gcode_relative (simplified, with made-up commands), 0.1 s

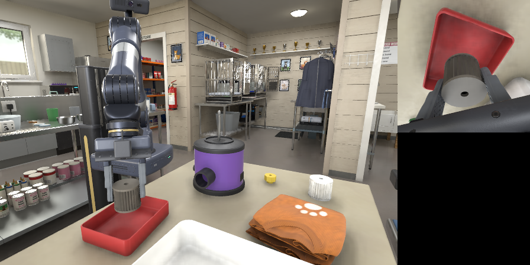R 385 -452 78, 15 -22 -96, 81 59 -1, 54. Base. Camera 690 -787 299, -37 91 -21, 93 37 -1

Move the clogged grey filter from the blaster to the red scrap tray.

G91 G1 X0.7 Y-1.5 Z-13.6 A0.0 B0.0 C0.0 S47.1
